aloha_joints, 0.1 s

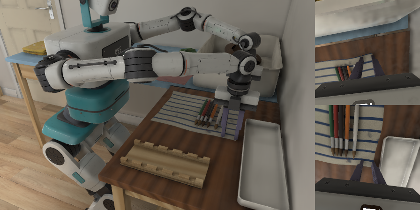R joints 104 4 -114 47 -64 84 -47, 597 -71 14, 0 0 -100, 100 -6 0, 32. L joints 109 14 -125 52 -56 80 -64, 610 168 14, 0 0 -100, 100 -6 0, 32. Torso joints 203. Base. Camera 593 -775 516, -30 81 -50, 94 34 -1
[1.899, 0.237, -2.180, 0.899, -0.985, 1.390, -1.125, 0.25, 1.817, 0.071, -1.982, 0.827, -1.125, 1.462, -0.828, 0.25, 0.203, 0.000, 0.000, 0.000]

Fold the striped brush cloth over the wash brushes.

[1.892, 0.235, -2.181, 0.894, -0.985, 1.389, -1.128, 0.25, 1.811, 0.066, -1.983, 0.817, -1.125, 1.463, -0.833, 0.25, 0.203, 0.000, 0.000, 0.000]
